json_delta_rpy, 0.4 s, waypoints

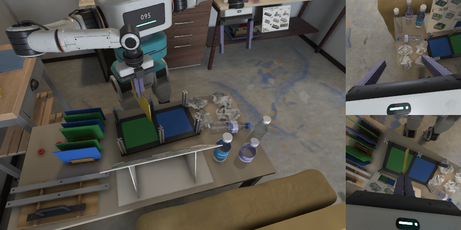R 394 -179 1037, 0 -1 -100, 3 100 -1, 3. L 429 311 1109, 42 -12 -90, -29 -96 0, 128. Base. Camera 939 -373 1616, -52 34 -79, 54 84 1

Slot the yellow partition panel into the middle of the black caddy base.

{"right": {"position": {"x": 14.2, "y": 54.2, "z": -11.1}, "rotation": {"roll": 0.3, "pitch": -0.1, "yaw": -12.4}, "grip": 0.00}, "left": {"position": {"x": -0.3, "y": -0.1, "z": 0.3}, "rotation": {"roll": -0.2, "pitch": 0.2, "yaw": 0.2}}, "base": {"forward": 0.1, "left": 0.0, "turn_left": 0.0}}
